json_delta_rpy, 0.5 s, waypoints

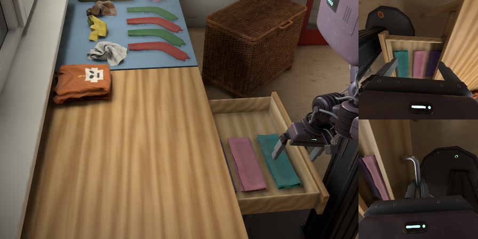R 2 -168 680, 50 0 -87, -87 0 -50, 12. L 182 81 892, 18 -14 -97, 98 0 18, 110. Base. Camera 645 842 1717, -12 -75 -65, -99 13 3

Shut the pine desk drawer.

{"right": {"position": {"x": 195.5, "y": -2.9, "z": 0.8}, "rotation": {"roll": -0.1, "pitch": -0.4, "yaw": 0.0}, "grip": 0.00}, "left": {"position": {"x": 1.0, "y": 0.0, "z": -0.2}}, "base": {"forward": 0.1, "left": 0.1, "turn_left": 0.0}}
